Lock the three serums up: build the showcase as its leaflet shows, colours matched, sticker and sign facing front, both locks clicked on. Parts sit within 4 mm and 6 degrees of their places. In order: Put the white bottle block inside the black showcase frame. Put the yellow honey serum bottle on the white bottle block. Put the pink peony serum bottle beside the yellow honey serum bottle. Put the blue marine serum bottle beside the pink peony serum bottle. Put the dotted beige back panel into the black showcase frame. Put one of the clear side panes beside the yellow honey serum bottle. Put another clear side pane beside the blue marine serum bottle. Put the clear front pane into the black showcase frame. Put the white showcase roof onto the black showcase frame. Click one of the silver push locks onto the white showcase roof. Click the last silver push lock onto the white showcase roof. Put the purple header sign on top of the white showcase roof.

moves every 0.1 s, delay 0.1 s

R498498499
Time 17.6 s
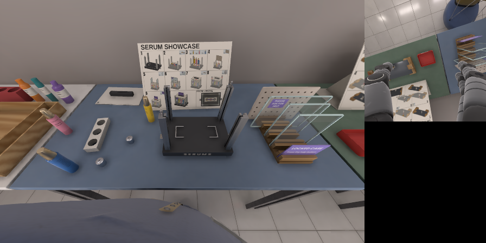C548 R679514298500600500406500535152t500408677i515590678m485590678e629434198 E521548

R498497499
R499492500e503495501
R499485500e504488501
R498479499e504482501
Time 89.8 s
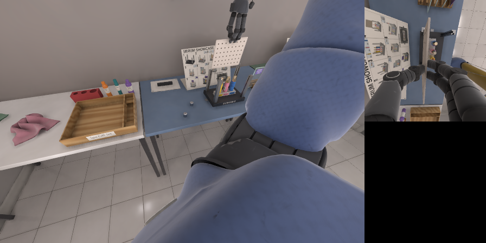C548 R574554463502600494528493404000t500490676i515511677m485511677e589448355 E453548

R500498499
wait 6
Rt500519491m500484493
hold
R500497497
hold
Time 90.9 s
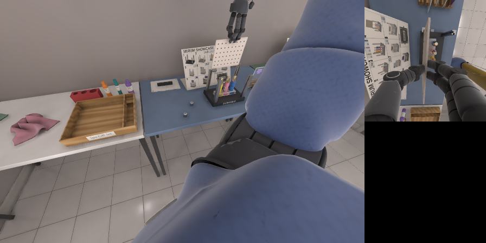C548 R574554464502600494528493404000t500490676i515511677m485511677e589448356 E453548

hold
hold
R501498499
R502499500
R503500499
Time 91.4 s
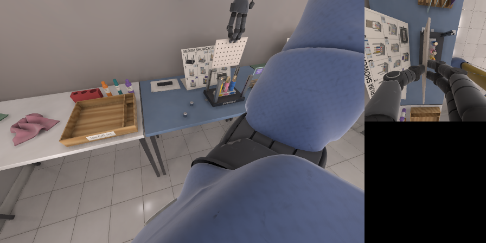C548 R574554464502600494528493404000t500490676i515511677m485511677e589448355 E453548

R502501498
R501502498
R500503498
R499503498
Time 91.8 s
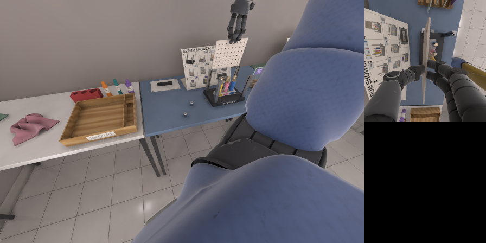C548 R575555464502600494528493404000t500490676i515511677m485511677e589449356 E453548

R500502498
R500502498
R500502498
R500502498
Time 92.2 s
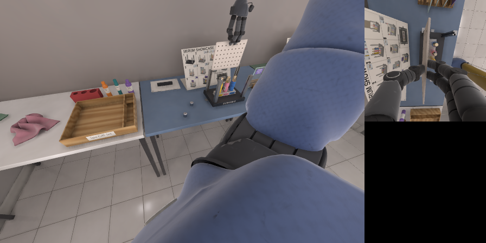C548 R575557464502600494528493404000t500490676i515511677m485511677e590450356 E453548

hold
hold
hold
R500501499
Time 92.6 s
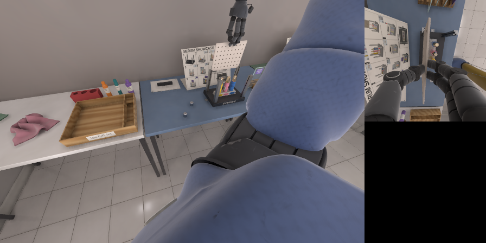C548 R575558464502600494528493404000t500490676i515511677m485511677e591450357 E453548

R500505499
R500510499
R500513499
R500520498
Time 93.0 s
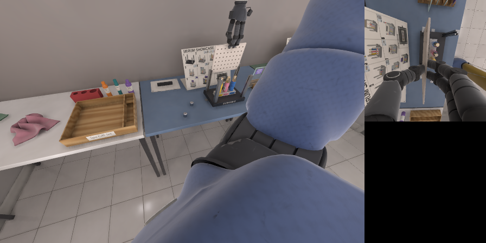C548 R575562464502600493528493404000t500490676i515511677m485511677e592452358 E453548

R500528498
R500534498
R500534498
R500535498
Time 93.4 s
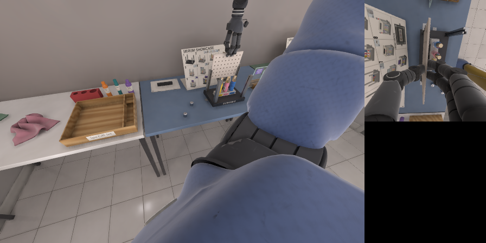C548 R575576464502600493528493404000t500490676i515511677m485511677e597458361 E453548

R500535498
R500532498
R500528498500500500500
R500520498
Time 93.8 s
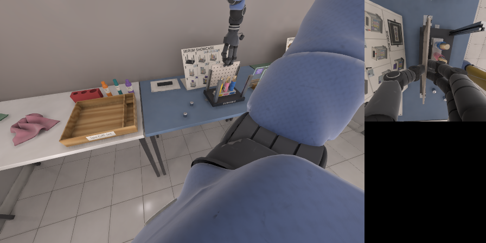C548 R575591464502600493528493404000t500490676i515511677m485511677e602465365 E453548

R500514498
R500508498
R500505498
hold
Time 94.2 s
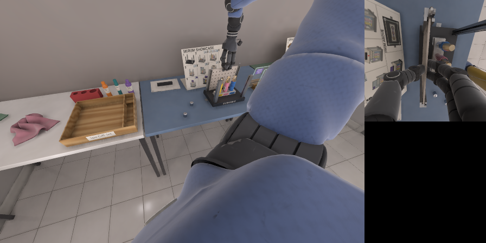C548 R575598464502600493528493404000t500490676i515511677m485511677e603469368 E453548

R500499498
Ri500484493
hold
Rt500514494i500488495m500488495
Rt500505498i500496498m500496498
Rt500499500i500501500m500501500
Rt500498500i500502500m500502500
Rt500497500i500503500m500503500
Rt500496500i500504500m500504500
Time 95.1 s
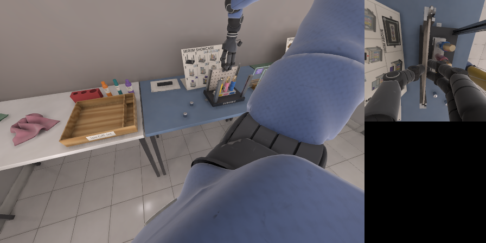C548 R575598464502600493528493404002t500488676i515512678m485512678e604470368 E453548

hold
Rt500496500i500502500m500502500
Rm500501500
Rt500498500i500501500
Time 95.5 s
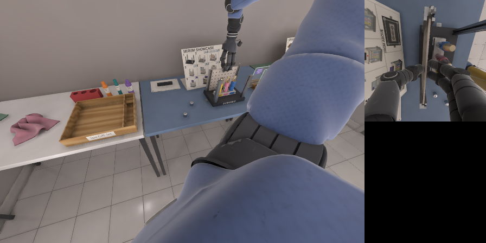C548 R575598464502600493528493404009t500484676i515516678m485516678e604470368 E453548

Rm500501500
Rt500499500
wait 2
R500492499
R501483499
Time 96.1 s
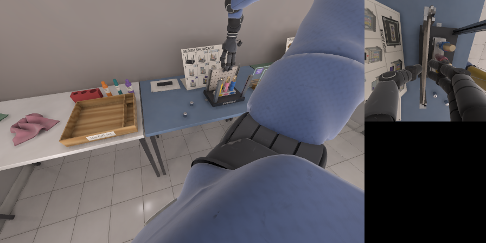C548 R575598464502600493528493404013t500482676i515517678m485517678e604470368 E453548

R502469498
R507460497
R522464497
R539475497
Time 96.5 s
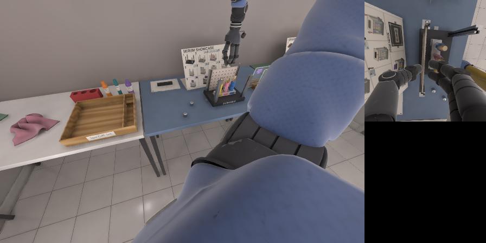C548 R578585464502600494528493404013t500482676i515517678m485517678e602464364 E453548

R549488497
R553496497
R553499496
R552498495
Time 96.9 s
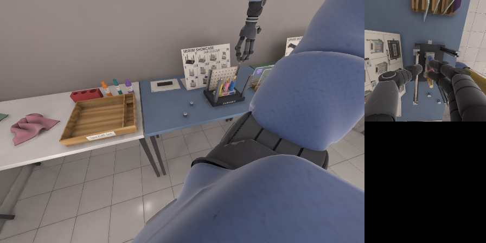C548 R599581463501600493528493404013t500482676i515517678m485517678e605462359 E453548

R552497495
R552497495
R553498496
R553498496
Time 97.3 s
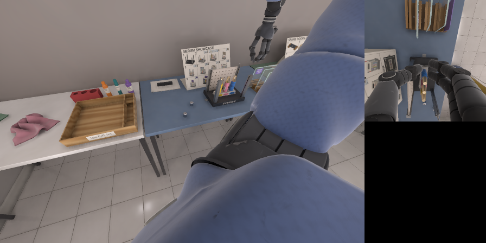C548 R622581462501600493528493404013t500482676i515517678m485517678e609463356 E453548

R554499496501500499500
R553498496
R552498495
R551499496
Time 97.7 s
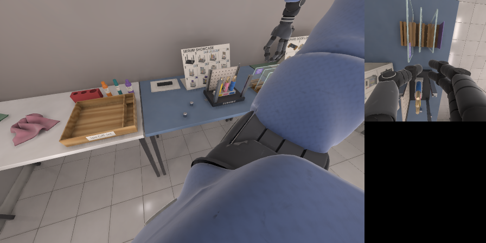C548 R645581461501600494528494404013t500482676i515517678m485517678e612465356 E453548

R548506496
R542513496
R527521497
R513524498
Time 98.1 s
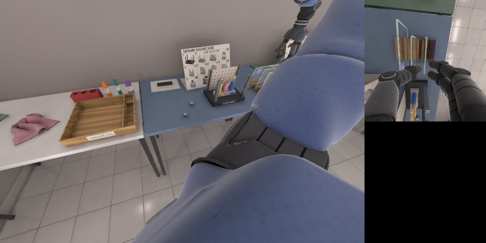C548 R665585460501600494528494404013t500482676i515517678m485517678e615471360 E453548

R503520498
R500511498
R498504498
R499500498
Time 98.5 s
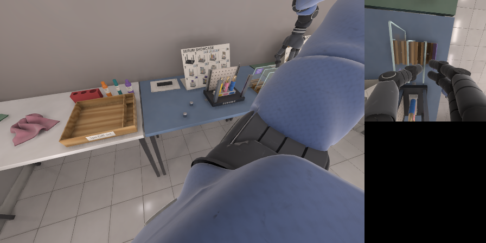C548 R667593460502600494528493404013t500482676i515517678m485517678e618476361 E453548

hold
hold
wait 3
R500503498
R500508498
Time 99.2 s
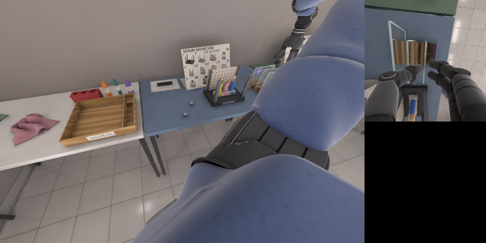C548 R667594460502600494528494404013t500482676i515517678m485517678e618476361 E453548

R500513498e507518508
R500515498
R499514498
R499511498t500504500i500497500m500496500
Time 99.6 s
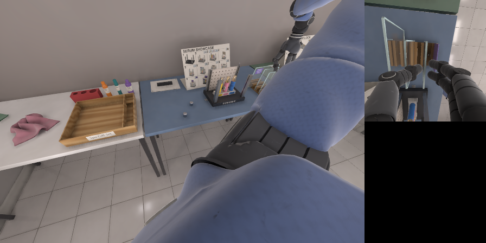C548 R667600460502600494528493404013t500482676i515517678m485517678e621479361 E453548

R499507498t500505500i500496500
R500503498i500496500m500496500
Rt500505500i500496500m500495500
Rt500505500i500496500
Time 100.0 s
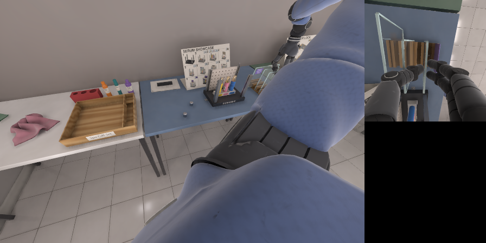C548 R667603460502600494528493404004t500486676i515513678m485513678e622481361 E453548

Ri500496500m500495500
Rt500501500i500499500m500499500
Rt500508496i500494497m500493497
Rt500516492i500488495m500488494
Rt500522488i500484492m500483492
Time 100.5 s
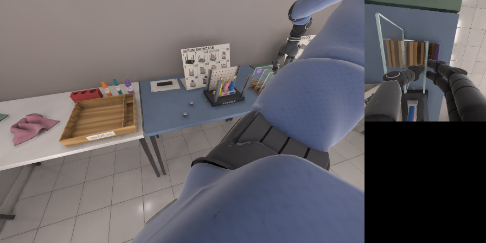C548 R667603460502600494528494404001t500488677i515511678m485511678e622481361 E453548

hold
Ri500484493
hold
hold
R499491499
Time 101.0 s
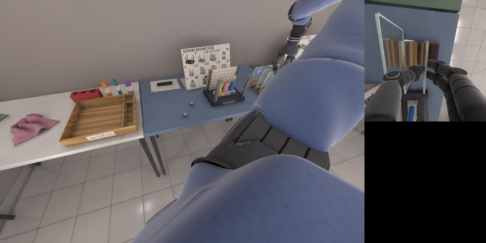C548 R667603460502600494528494404000t500490676i515510677m485510678e622481361 E453548

R499482499
R500471498
R499463498
R499457498500501500500
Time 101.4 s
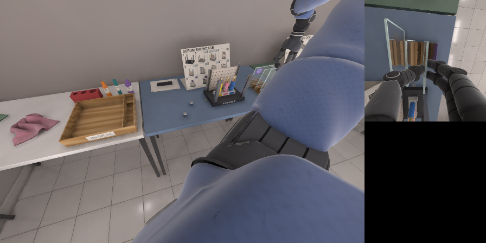C548 R667595460502600494528494404000t500490676i515510677m485510678e620478360 E453548

R498456498
R492453498500503501500
R484452496500506501500
R473455494500511500500
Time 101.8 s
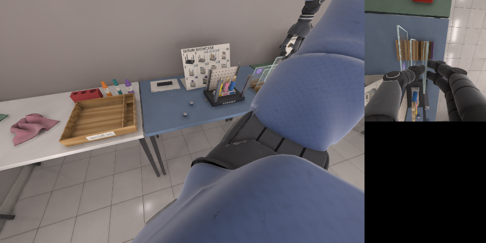C548 R664576460501600494524494403000t500490676i515510677m485510678e613469359 E453548

R463463491500515500500
R455473490500517501500e497491494
R451480490499519501500e502495493
R449486490499520501500e503497494
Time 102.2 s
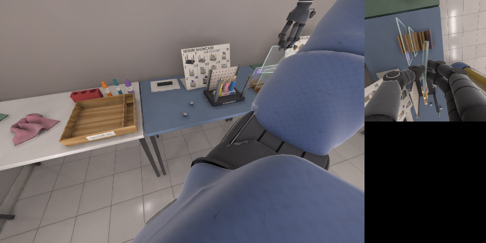C548 R648561457500600495502495400000t500490676i515510677m485510678e610459352 E453548

R448488490499521501500
R447488490499521501500
R447487490499521501500e496493495
R448487489500521501500e495492495
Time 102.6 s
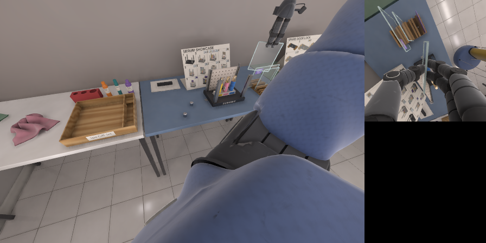C548 R625556453499600494471494405000t500490676i515510677m485510678e612456345 E453548

R447487489500520501500
R448488489500520501500e499498498
R449488490500521501500e494494498
R448487489499521502500e497498500
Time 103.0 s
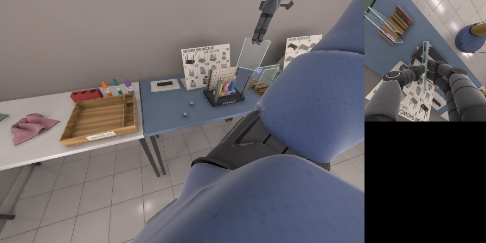C548 R603551449497600495443495418000t500490676i515510677m485510678e611452340 E453548

R447487489500520502500
R448487490500521501500
R448487490500521501500e491495503
R448488490499520501500e488493503
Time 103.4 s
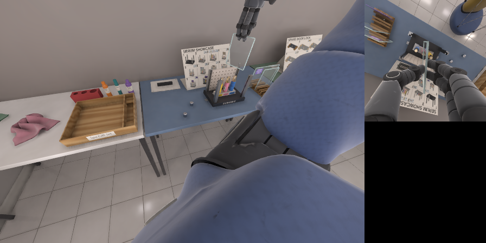C548 R580546445496600497420495440000t500490676i515510677m485510678e611451338 E453548

R447488489500520501500e495501507
R452497490500519502500e504510512
R459507491500517502500
R474518494500511501500
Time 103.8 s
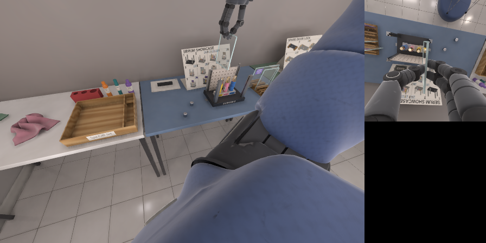C548 R559544441495600498406495465000t500490676i515510677m485510678e609449339 E453548

R488524497500505501500
R496520498
R499512498
R500505497
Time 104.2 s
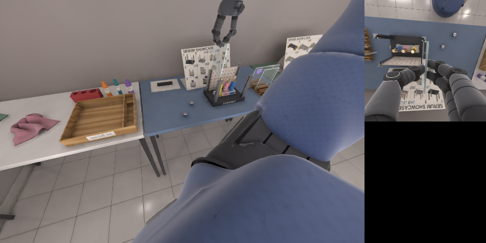C548 R553553441494600499404494473000t500490676i515510677m485510678e612455343 E453548

Rt500520490m500483492
hold
hold
R500498499
hold
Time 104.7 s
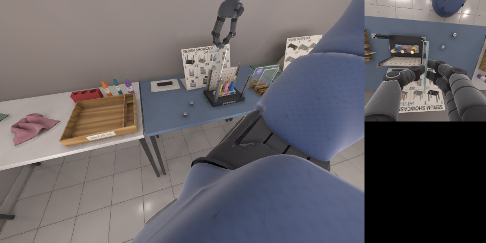C548 R553554440494600499404494472000t500490676i515510677m485510678e614456344 E453548

hold
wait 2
R500498499
hold
hold
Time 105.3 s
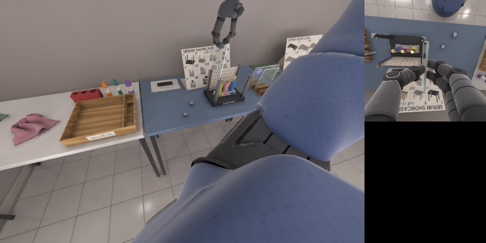C548 R553554441494600499404494472000t500490676i515510677m485510678e614456344 E453548

hold
R501498497
R502498495499500501500
R502500495
R501502496
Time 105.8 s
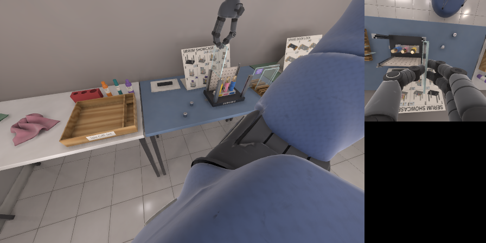C548 R554554440493600498404493472000t500490676i515510677m485510678e614456344 E453548

R500503497
R500503498
R500504499
R500504498
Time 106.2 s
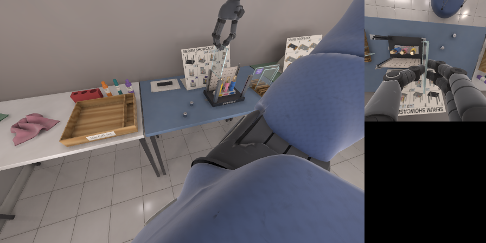C548 R554556440493600498404492473000t500490676i515510677m485510678e615458344 E453548

R500504498
R500503498
R500502498
hold
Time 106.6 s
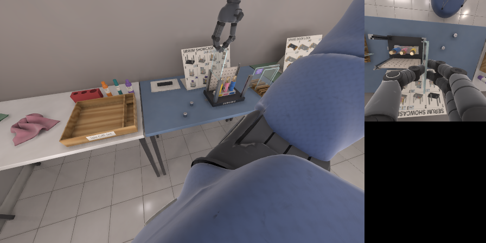C548 R554558440493600498404492473000t500490676i515510677m485510678e616459345 E453548

hold
R500498498
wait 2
R500502498
R500506498
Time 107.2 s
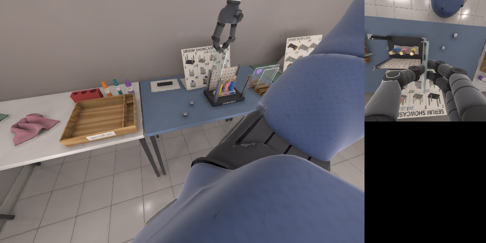C548 R554559440493600498404492472000t500490676i515510677m485510678e616459345 E453548

R500509498
R500512499
R499520499
R499529498
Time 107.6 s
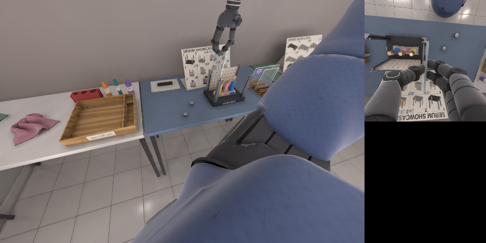C548 R554564440493600498404492473000t500490676i515510677m485510678e618462347 E453548

R500534498
R501534498
R500534498e507519512
R499534497
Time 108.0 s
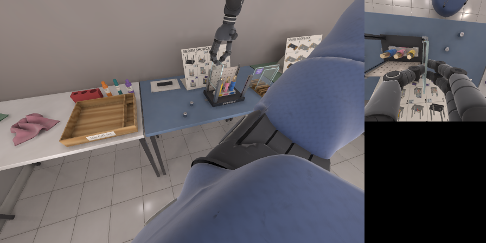C548 R554580440493600497404492472000t500490676i515510677m485510678e622472353 E453548

R500531498
R500528498
R500521498
R500514498
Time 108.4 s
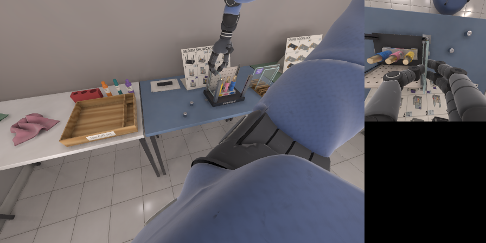C548 R554593440493600497404492473000t500490676i515510677m485510678e624477356 E453548

R500508498
R500505498
hold
hold
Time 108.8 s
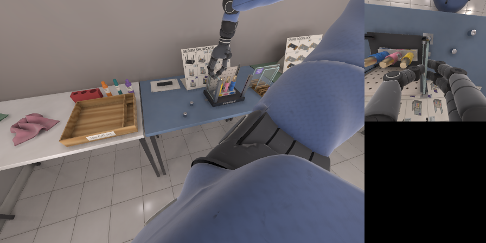C548 R554598440493600498404492473000t500490676i515510677m485510678e625480358 E453548

hold
R500499499t500510496i500492497m500491497
Rt500499500i500499500m500499500
Rt500498500i500501500m500501500
Rt500498500i500503500m500503500
Rt500497500i500504500m500504500
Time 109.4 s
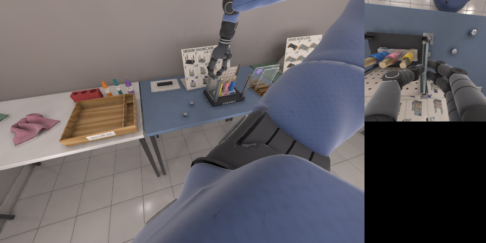C548 R554599440493600498404492473002t500487676i515512678m485511678e625480358 E453548

Rt500495500i500505500m500505500
R500498498t500495500
hold
hold
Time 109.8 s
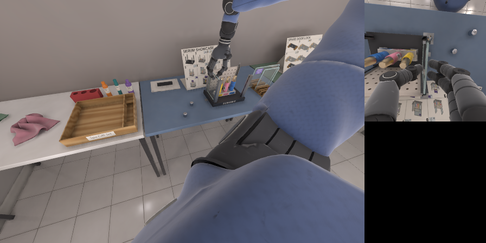C548 R554599440493600498404492473011t500483676i515516678m485516678e625480358 E453548

hold
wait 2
R500491498
R500483498
R502470499500499500500
